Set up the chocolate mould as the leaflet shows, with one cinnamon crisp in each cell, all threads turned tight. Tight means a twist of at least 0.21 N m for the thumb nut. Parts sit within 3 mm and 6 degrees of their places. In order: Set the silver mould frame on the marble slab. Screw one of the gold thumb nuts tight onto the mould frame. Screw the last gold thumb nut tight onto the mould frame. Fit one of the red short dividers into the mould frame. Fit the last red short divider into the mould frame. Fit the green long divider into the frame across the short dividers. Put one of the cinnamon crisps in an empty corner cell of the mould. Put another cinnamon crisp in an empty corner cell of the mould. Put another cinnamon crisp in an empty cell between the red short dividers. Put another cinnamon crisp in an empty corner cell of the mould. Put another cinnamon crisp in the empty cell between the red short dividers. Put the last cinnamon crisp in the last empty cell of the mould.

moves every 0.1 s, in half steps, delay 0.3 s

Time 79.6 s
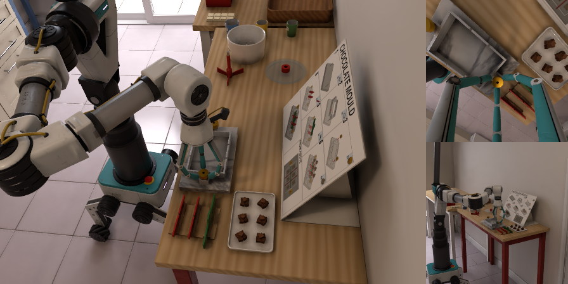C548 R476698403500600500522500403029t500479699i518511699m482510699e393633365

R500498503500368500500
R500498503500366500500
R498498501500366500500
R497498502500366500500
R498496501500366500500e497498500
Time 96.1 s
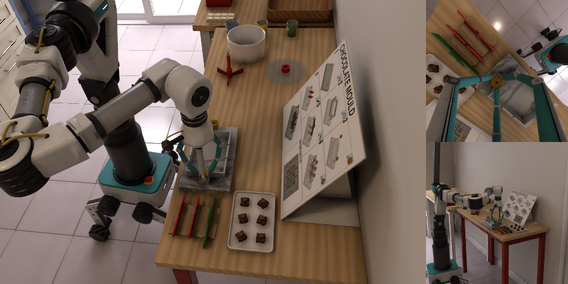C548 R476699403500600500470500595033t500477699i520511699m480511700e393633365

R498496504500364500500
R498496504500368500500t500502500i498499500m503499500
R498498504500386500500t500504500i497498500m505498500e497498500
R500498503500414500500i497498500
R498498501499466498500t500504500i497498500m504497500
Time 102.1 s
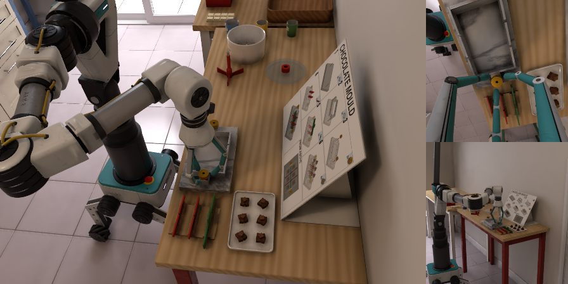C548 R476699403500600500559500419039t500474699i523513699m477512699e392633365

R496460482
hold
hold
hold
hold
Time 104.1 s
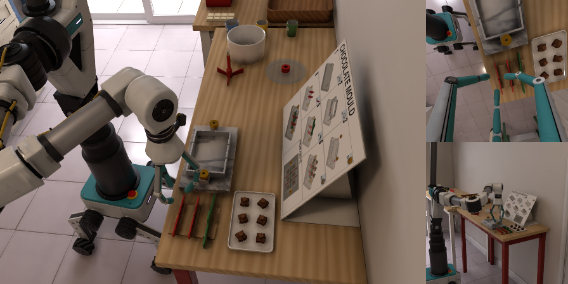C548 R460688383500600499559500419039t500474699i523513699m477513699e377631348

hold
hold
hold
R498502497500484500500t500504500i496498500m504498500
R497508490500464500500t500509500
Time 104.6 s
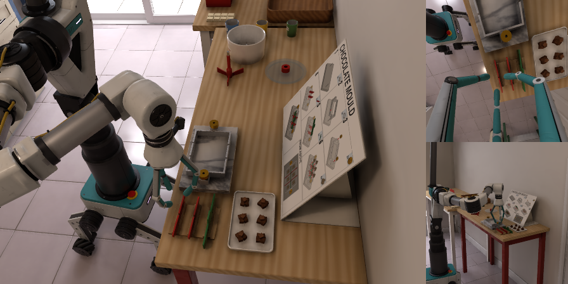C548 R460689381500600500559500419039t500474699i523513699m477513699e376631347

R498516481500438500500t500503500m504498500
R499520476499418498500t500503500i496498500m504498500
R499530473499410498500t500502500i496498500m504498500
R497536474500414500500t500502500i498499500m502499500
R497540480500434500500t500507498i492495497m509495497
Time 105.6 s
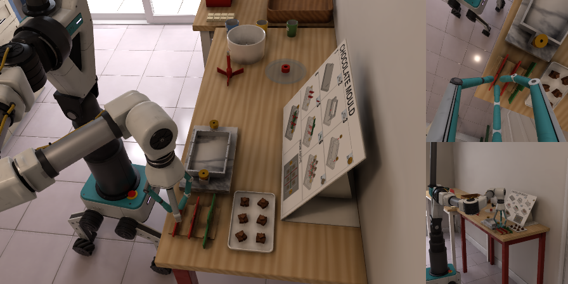C548 R459699374500600500598500479016t500484699i512507698m488507698e372634347

hold
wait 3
R497496500
hold
hold
hold
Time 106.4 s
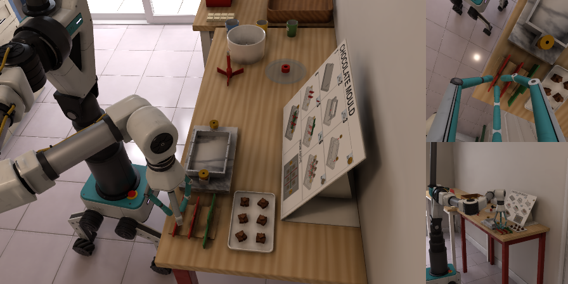C548 R459700374500600500598500480021t500483700i515508700m485508699e372634347

hold
R501512502t500501500m501500500
R501524502498498501500
R501534502
R500532503t500503500i497498500m502499500
R500522503t500505500i495497500m504497500
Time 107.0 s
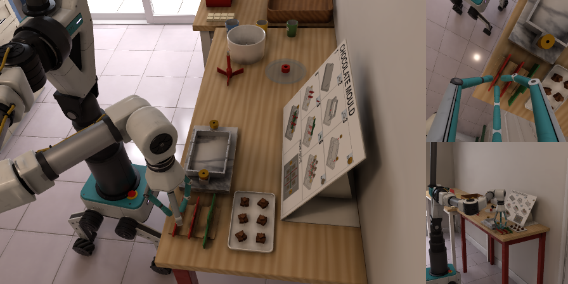C548 R459701374500600500598500480021t500483699i515508700m486508699e372635347

R498510501499500498500t500505500
Rt500505500i495497500m504497500
Rt500505500i495497500m504498500
R498498504t500505500i495497500m504498500
Rt500500499i495497500m501500500
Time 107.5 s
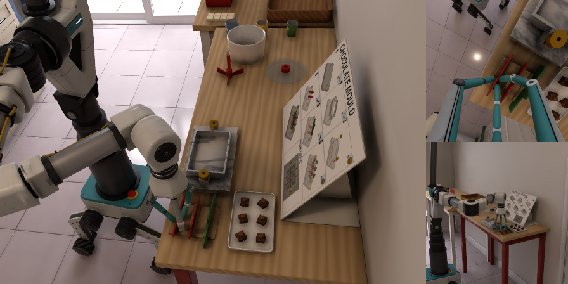C548 R460707373500600499598500481010t500489699i510506700m490506699e372636347

Rt500503499i497498498m502498499
Rt500507497i493495496m507495497
Rt500511497i490493495m511493496
Rm510494496
R500482503t500513495i487491494m512492494
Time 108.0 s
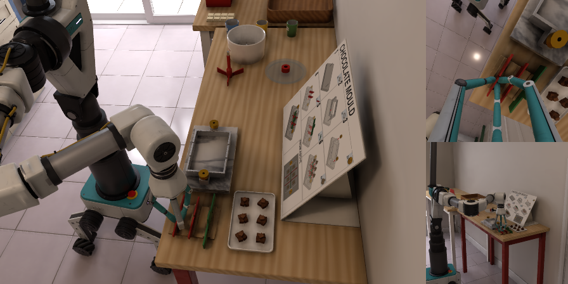C548 R460707373500600499598500481004t500490700i506504700m493505699e372636347

R500456503i486490493m512491494
R506428518499486498500t500513495e510478500
R518412545499460498500i486490493m513491493
R532418576499430498500
R544442600499406498500
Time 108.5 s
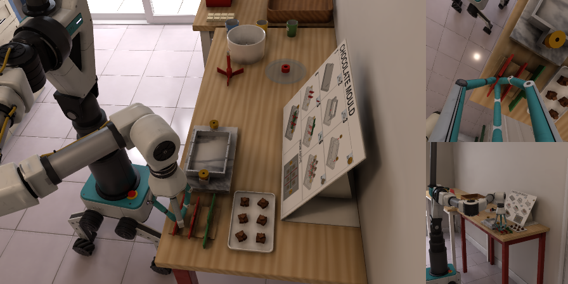C548 R460703373500600499598500481001t500492699i504504699m495504699e372635347

R551464616499390498500
R554476623498384497500
R555480625498382497500e601496527
R555482625498382497500e599492531
R552486617498390497500
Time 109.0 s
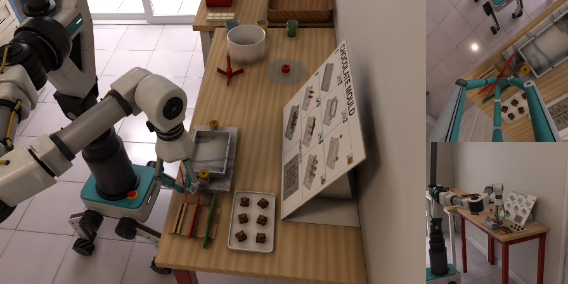C548 R468690391502600499592498539001t500492699i504504699m495504698e389632350

R544494603496402495500
R533508581496422495500
R522524557498444497500
R513536536499466498500
R508542519
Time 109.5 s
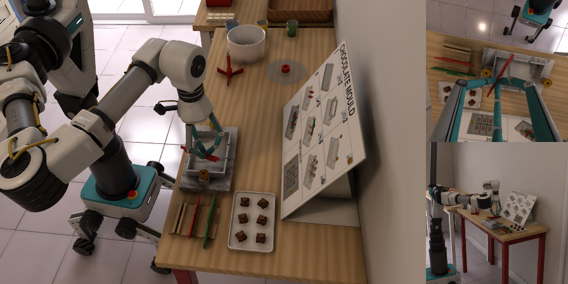C548 R479688415505600499536499593001t500492699i504504699m495504698e409631357

R502536509
R498522504500498500500
R497508502
hold
hold
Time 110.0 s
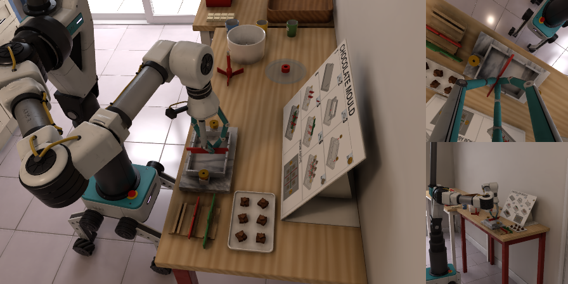C548 R482695421506600500516499599001t500492699i504504699m495504698e412635359

R500498503
R500502503497498502500
R501506502495498504500
R500508503494498505500
R500508503
R497506502497500502500
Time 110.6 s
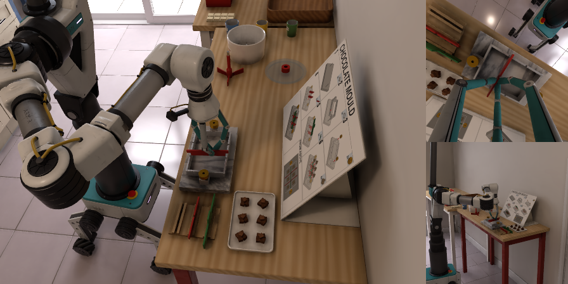C548 R482697421505600499515500599001t500492699i504504699m495504698e413636359

R498506501500500503500
R500506503499500506500
R502508503501500507500
R502508503501500507500
R501510502
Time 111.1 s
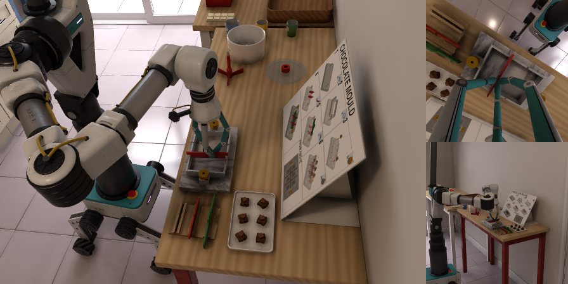C548 R482699421502600497515503599001t500492699i504504699m495504698e415636360

R500510500
R498510501
R500510503
R500512503i486489493m512491494
R500512503
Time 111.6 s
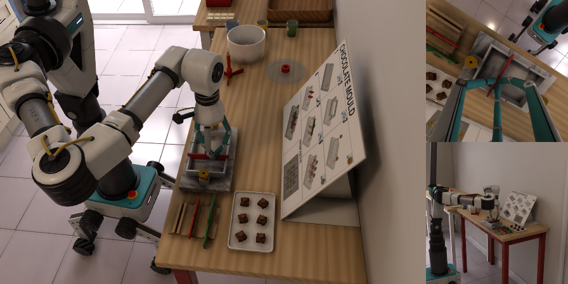C548 R482701421499600497515503599001t500492699i504504699m495504698e416637361

R500498503
hold
R498492501
hold
R498496501
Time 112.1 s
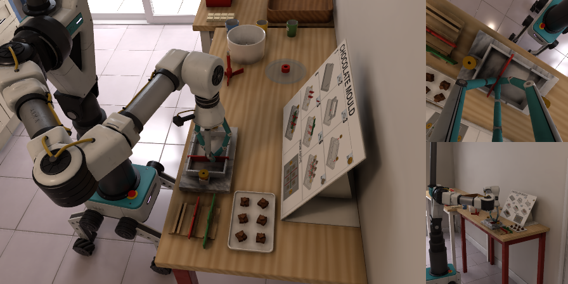C548 R482703421498600497515503599000t500492699i504504699m495504698e416638361

hold
hold
R500496503501500502500
R500494503500500503500
R500496503500500503500
R500498503
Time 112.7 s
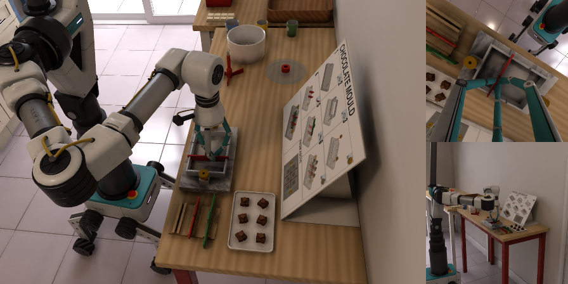C548 R482702421498600498515503599000t500492699i504504699m495504698e416638361

R498504501
R498508501
R500510503
R500510503
R500508503
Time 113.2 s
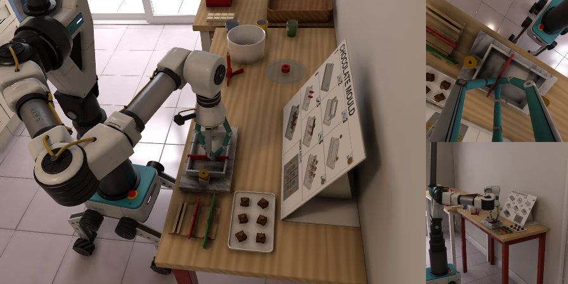C548 R482703421497600498515503599000t500492699i504504699m495504698e417638361

hold
hold
R500498503
hold
hold
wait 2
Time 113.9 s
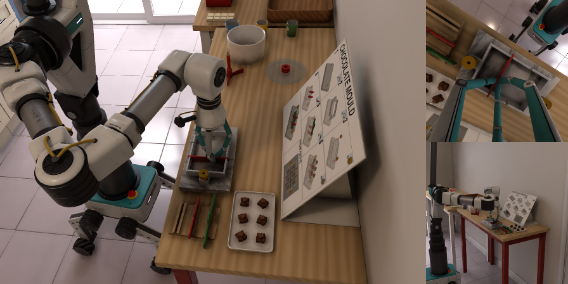C548 R482704421497600497515503599000t500492699i504504699m495504698e417639361

hold
Rt500508498i492494497m508495497
R498498501500502500500t500501500i499499500m501499500
Rt500499500i501500500m499500500
Rt500499500i501501500m499501500
Rt500498499i502501499m498501499
Rt500498500i502501500m498501500
Rt500495500i507503500m494502500
Ri507502500m494502501
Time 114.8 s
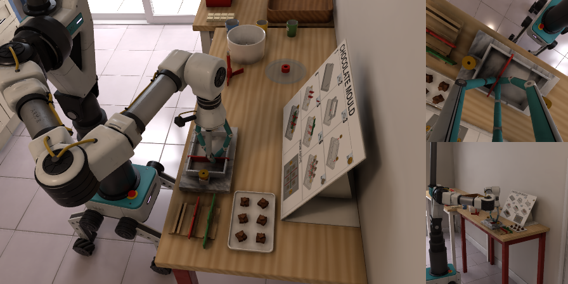C548 R482704421497600498516503599005t500490699i506506699m494506699e417639361

Ri505501500
R498492504m498500501
R498466501
R495440491499510498500t500498500i502501500m498501500
R488432459499540498500
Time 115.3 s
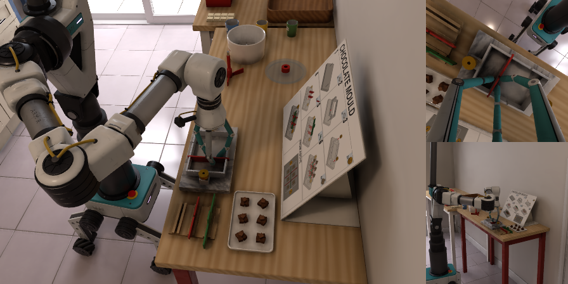C548 R482704420497600498516503599017t500485699i513508699m487508699e416639361

R478442423499574496500t500498500
R468464392499602496500
R464482378499616496500e399490453
R462494372500622497500e398492458
R462498372500622497500
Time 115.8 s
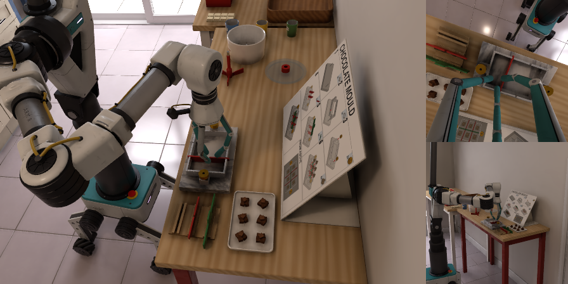C548 R480693410498600498548503588022t500483699i515509699m485509699e408634357

R463498373500622497500
R464500381500616497500
R471510398499598498500
R478524423499576498500
R487538454499548498500
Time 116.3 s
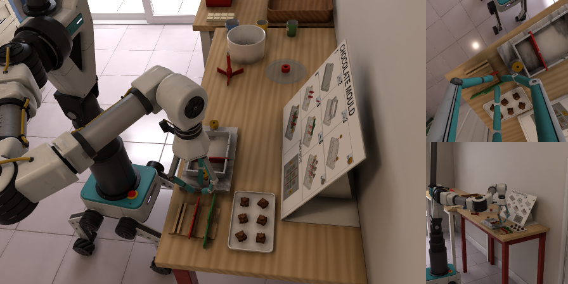C548 R472693382500600500598500518022t500483699i515509699m485509699e388633349

R493542478499526498500
R495530494
R497514500
hold
hold
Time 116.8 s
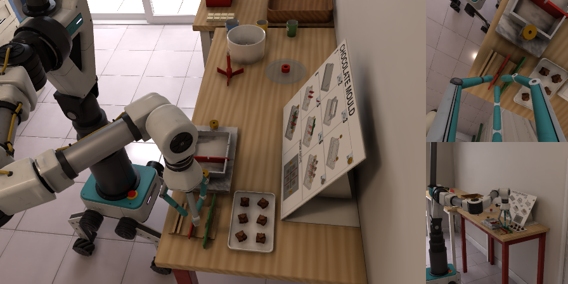C548 R469700371500600500598500481022t500483699i515509699m485509699e381635348

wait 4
R499498506
hold
hold
hold
R498498501
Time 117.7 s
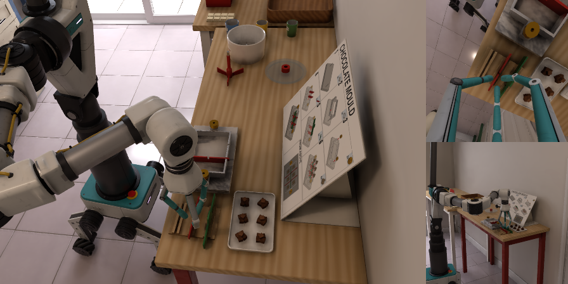C548 R469700372500600500598500481022t500483699i515509699m485509699e380636348

R500510503t500503499i497498499m503498499
R500522503501500502500t500507498i492495497m508495497
R500530503t500501500i499499500m502499500
R500528500t500504499i496497499m505497499
R500520503t500501501i501500502m500500502
Ri499499501m502499501
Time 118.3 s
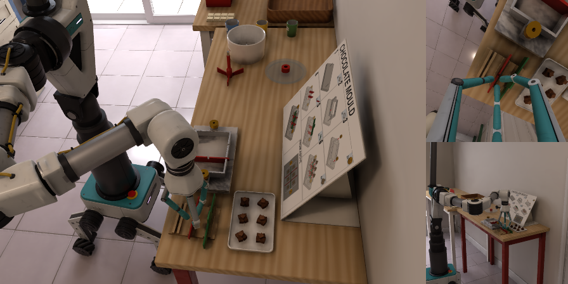C548 R469704372500600500598500481010t500487698i510506697m491506697e381637348

R498504504t500502501i499500501m501499501
Rt500503501i497499501m503498501
R498498501t500504500m504498500
Rt500499500i497498500m499500500
Ri495497500
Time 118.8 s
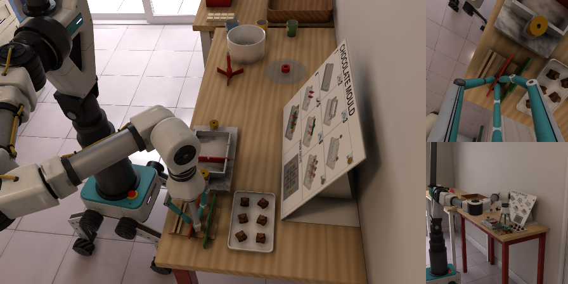C548 R469707372500600500598500481007t500490699i509505699m492505699e381638348

Rm499500500
Ri499499500
Rt500505498i496497497m506497498
R498484504t500509497i491494495m511494496e500492500
R500460503t500513496i486491493m515491493e503484500
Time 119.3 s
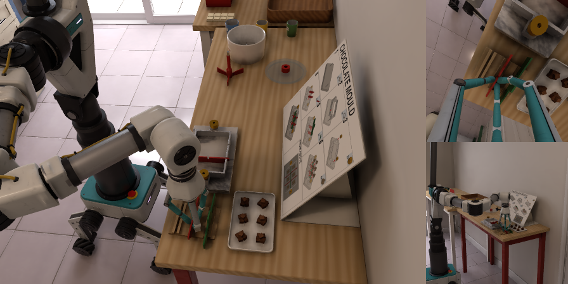C548 R469707372500600500598500481005t500488700i505504700m492505700e381638348

R502432516499490498500e508478501
R508414542499472498500t500511496i486491493e520476502
R515420577499446498500m513492494
R523442609499422498500
R526464630497406500500
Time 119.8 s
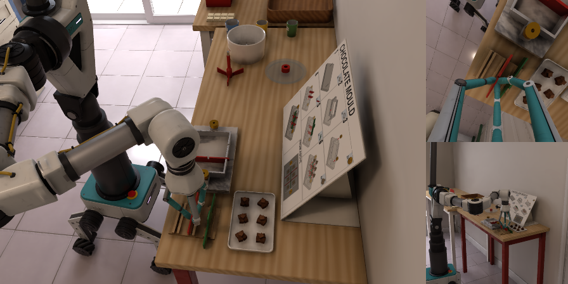C548 R470698374500600500599500487000t500491699i504503699m495503699e382634348

R528478639496398498500
R529482643496396498500
R530484644496396498500e590494533
R529484643496398498500
R528484639496400498500
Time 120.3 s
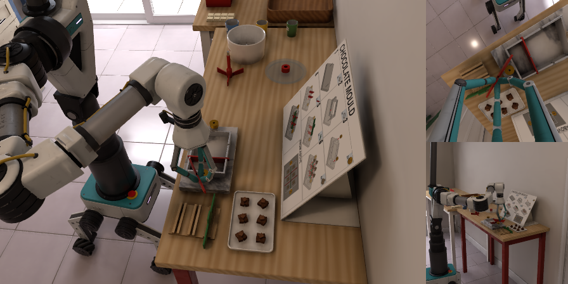C548 R476690399502600498587499550000t500491699i504503699m495503699e398633352

R525490625496408498500
R520500606497422500500
R515514580497442500500
R509528554499462498500
R505538532499478498500
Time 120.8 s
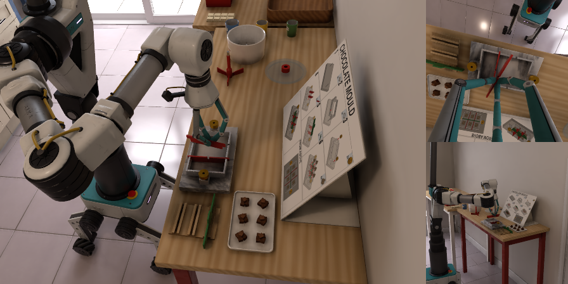C548 R482688427505600497534501594000t500491699i504503699m495503699e418632362

R500542516
R501534507500496500500
hold
hold
hold
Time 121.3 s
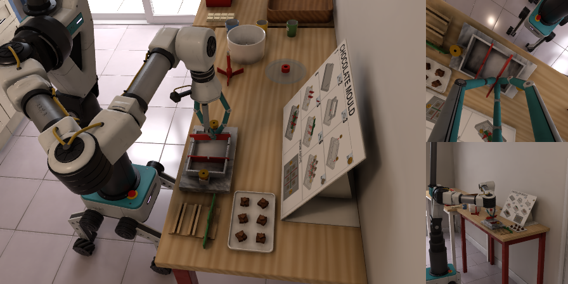C548 R484695434505600497516502599000t500491699i504503699m495503699e423636366

R497498502i486492494
hold
hold
R498502501498500501500t500511496i486491493
R498506501498500504500
R497510502
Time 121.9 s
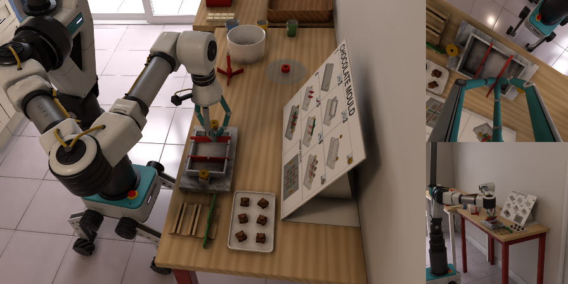C548 R484696434505600497516502599000t500491699i504503699m495504699e423637366

R497508502
R497506502500500503500
R500504503501500504500
R501506502501500507500
R502508503502500509500
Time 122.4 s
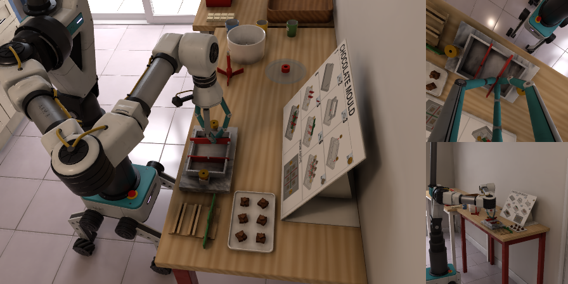C548 R483698434503600497516503599000t500491699i504503699m495504699e424637366

R501510502
R501510502e501500502
R500510503
R500510503
R498510501
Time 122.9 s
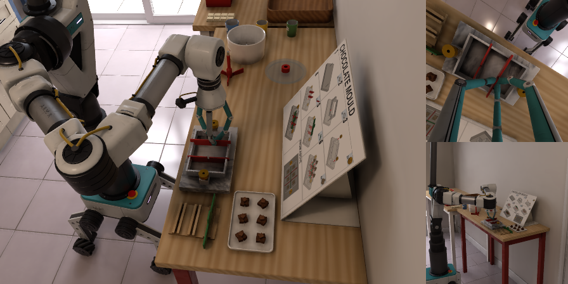C548 R484701434498600498516503599000t500491699i504503699m495504699e425638367

R498512501
R500510503
R498510504
R498508504
hold
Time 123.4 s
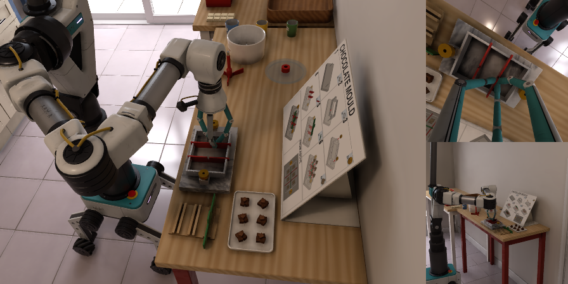C548 R484703434498600498516503599000t500491699i504503699m495504699e425639367

hold
R500498503
hold
hold
hold
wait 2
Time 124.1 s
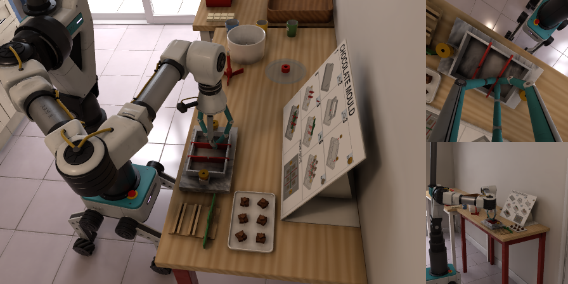C548 R484704434498600498516503599001t500491699i504503699m495504699e425639367

Rt500506498i492495497m507495497
Rt500501500i499500500m501500500
Rt500499500i501500500m499500500
Rt500499500i501501500m499501500
Rt500498500i502501500m498501500
Rt500498500i502501500m498501500
Rt500495500i507503500m495502500
Rm495502500
Rt500498500i505502500
R498484501
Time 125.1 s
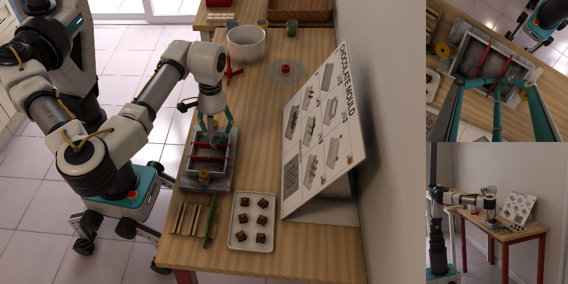C548 R484704434498600498515503599007t500488699i506505699m492505699e425639367

R498462501i501500500m499501500
R498440484500486500500t500498500i503501500m497501500
R492432455500466500500
R489442419501440502500
R487460387501418502500
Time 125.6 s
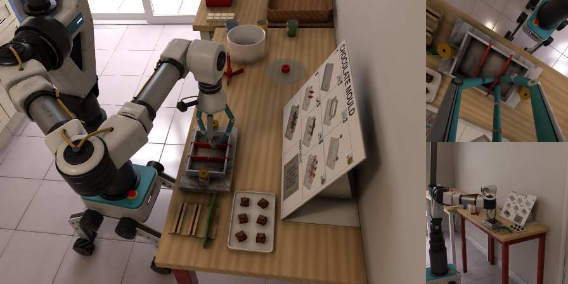C548 R484701434499600498515502599017t500485699i513508699m487508699e425637367

R487478370501404502500
R486488363503398500500
R486490360503396500500e408498455
R485490359503394500500e413494461
R486490363500396500500
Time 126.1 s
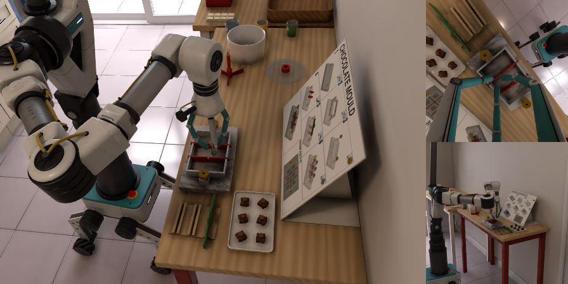C548 R482691413499600498465501594022t500483699i515509699m485508699e410634357

R485492372500400500500
R487498387499414498500
R489512412499432498500
R493526439499454498500
R497536467500472500500
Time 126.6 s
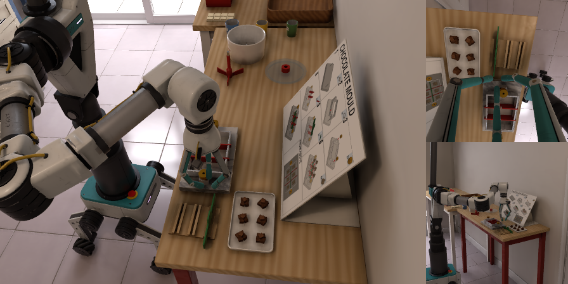C548 R479690384499600500411499545022t500483699i515509699m485508699e394634351

R497532487
R499520498
R500506503499498498500
hold
hold
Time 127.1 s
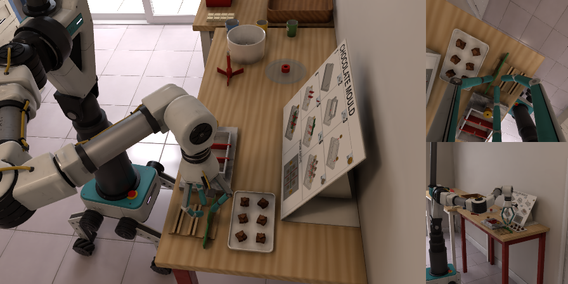C548 R478696373500600500402499519022t500483699i515509699m485508699e390636350

R498512504t500501500i499499500m501500500
R500526503t500502500i496498499m504498499
R500534503t500501500i499500500m501500500
R500530503t500502499i497498499m503498499
R500520503t500506498i492495497m508496497
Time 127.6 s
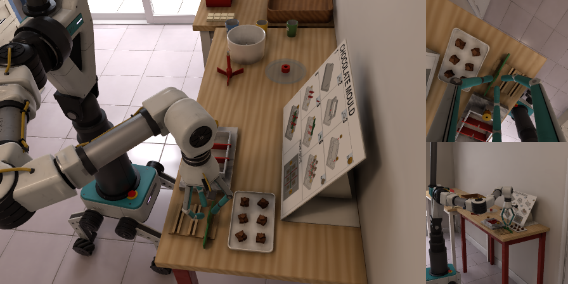C548 R478698373500600500402500519021t500483699i515508699m485508699e390637350

Rt500503501i497498501m503499501
Rm501500502
R500498503t500501501i500500502m500500502
Rt500504500i497498500m503498500
Rt500505500i496498500m504497500
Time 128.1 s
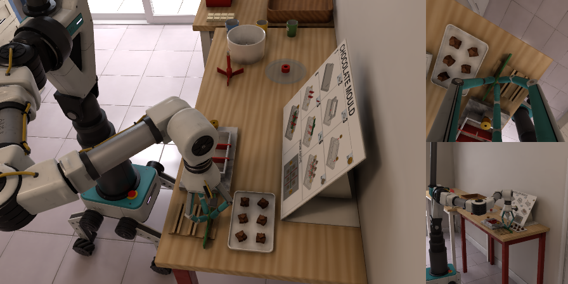C548 R478703373500600500402500519009t500488699i509505698m491505698e390638350

Rt500500501i496498500m504497500
Rt500499500i501500500m504497500
Rt500502499i499499499m501499499
Rt500507497i494496497m505497497
Rt500511496i488493495m510494495
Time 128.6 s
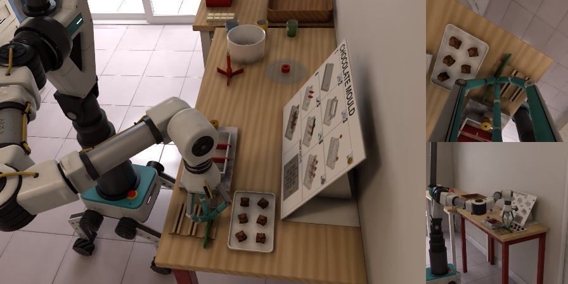C548 R479703374500600500402500519005t500489700i506504700m494504700e390639350

R497498502498502501500t500510497m511493495
Rm510493496
Ri491494496
R500496503
hold
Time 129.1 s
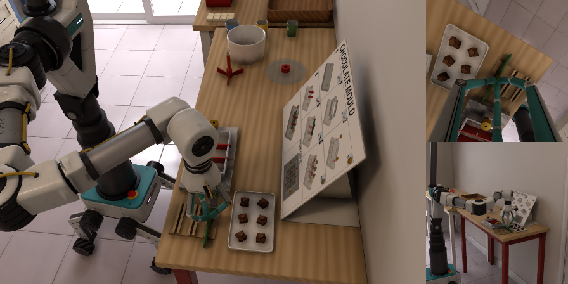C548 R478703373500600500402500519001t500491699i505504699m495504699e390639350

hold
R498472501t500512496i487491494m513491494
R498446507t500513495i486491493m514491493e503478500
R498420530
R497412561500498500500
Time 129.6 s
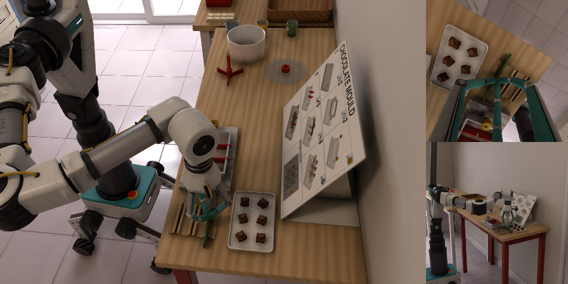C548 R478703374499600499402500520001t500491699i505504699m495504699e390638350

R499428595
R499452621502498499500
R500472638503498500500
R499480644503496500500e556492519
R500482645503496500500
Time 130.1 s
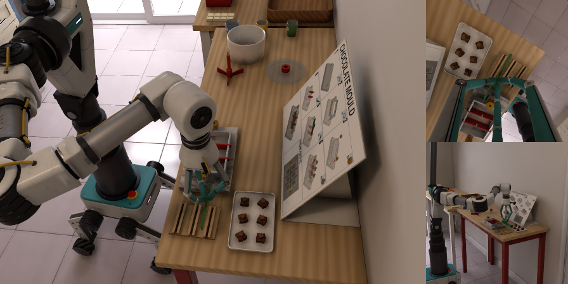C548 R478689384500600499402500519000t500492699i505504699m496504699e396633352

R501484642
R498490629504498499500
R497502609
R497520577
R497534548502498499500
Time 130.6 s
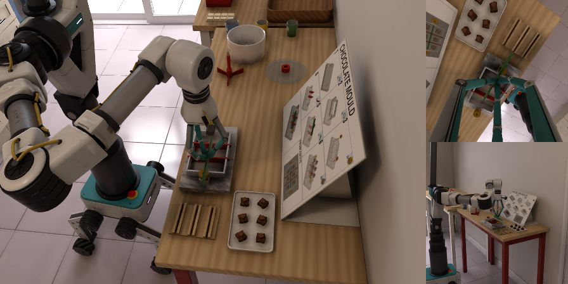C548 R479685414500600501401500517000t500492699i505504699m496504699e411632358

R499540524
R500538513
R498526507
R498514504
hold
